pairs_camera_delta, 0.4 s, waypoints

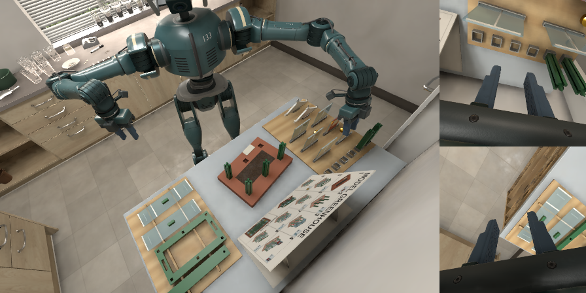R -341 -39 760, 14 58 81, 99 -1 -17, 40. L 492 -65 765, 25 70 67, 79 -55 27, 34. Base. Camera 1641, -13 -57 -81

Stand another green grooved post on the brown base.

R: position x=+0 y=+0 z=+0 | L: position x=+108 y=-15 z=+14 rotation rx=+0.2 ry=+1.6 rz=+1.1 | base forward=+0 left=+0 turn_left=+0.0
